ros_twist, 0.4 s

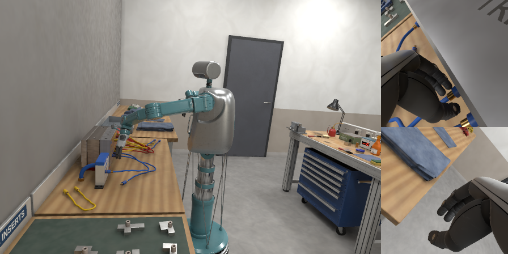R 274 -505 238, 0 0 -100, 35 -94 0, 28, tips 15 25 124, 21 69 125, 4 68 125. L 547 298 77, 17 -10 -98, 29 -94 15, 25, tips 15 -27 124, 21 -67 125, 4 -66 126. Base. Camera -76 1731 633, 12 -97 -22, -99 -14 8

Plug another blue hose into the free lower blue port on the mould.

right_twist: {linear: {x: 0.000, y: 0.000, z: 0.000}, angular: {x: 0.00, y: 0.00, z: 0.00}}
right_gripper: {position: 0.028}
right_thumb: {thumb_x: 0.000, thumb_y: 0.000, thumb_z: 0.000}
right_index: {index_x: 0.000, index_y: 0.000, index_z: 0.000}
right_middle: {middle_x: 0.000, middle_y: 0.000, middle_z: 0.000}
left_twist: {linear: {x: 0.000, y: 0.000, z: 0.000}, angular: {x: 0.00, y: 0.00, z: 0.00}}
left_gripper: {position: 0.009}
left_thumb: {thumb_x: 0.000, thumb_y: -0.011, thumb_z: 0.000}
left_index: {index_x: 0.000, index_y: 0.014, index_z: 0.000}
left_middle: {middle_x: 0.000, middle_y: 0.017, middle_z: -0.001}
cmd_vel: {linear: {x: 0.000, y: 0.000}, angular: {z: 0.000}}
